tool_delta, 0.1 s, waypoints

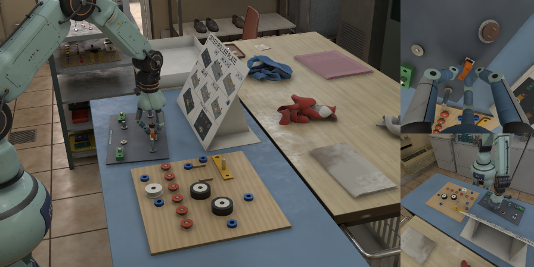R -190 787 1517, -1 100 1, 99 1 12, 7, tips 0 -17 146, 5 7 144, -5 7 143. Base. Camera 1685, -2 47 88, 100 4 0

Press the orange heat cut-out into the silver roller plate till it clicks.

R501502512499500500510t500525485i476483479m523483480 B500500500
